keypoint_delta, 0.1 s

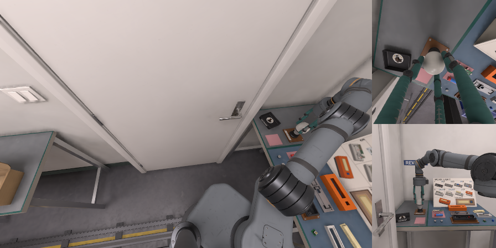R 656 697 404, 0 100 0, 98 0 -19, 56. Base. Camera 793, 0 85 52, 100 0 0

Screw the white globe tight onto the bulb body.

R500500500486500503515500494 B500500500
